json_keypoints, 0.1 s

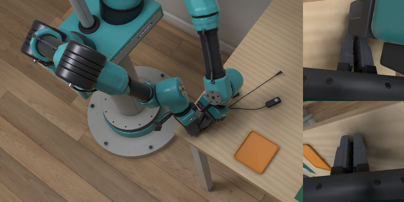R 578 -103 23, 44 -11 -89, -87 21 -45, 6. L 593 -60 32, -15 -58 -80, -97 23 1, 7. Camera 1075 -493 1539, -40 23 -89, 75 64 -17
{"right": {"points": [525.1, -89.8, 130.3, 589.1, -105.4, 29.1, 566.7, -100.1, 17.4]}, "left": {"points": [610.6, 9.4, 127.6, 580.0, -57.3, 31.7, 605.9, -63.6, 31.5]}}

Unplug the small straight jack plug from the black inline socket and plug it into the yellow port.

{"right": {"points": [525.3, -91.4, 129.3, 586.7, -106.4, 26.8, 569.3, -102.3, 17.7]}, "left": {"points": [610.9, 9.3, 127.8, 583.4, -58.1, 31.9, 602.9, -62.8, 31.7]}}
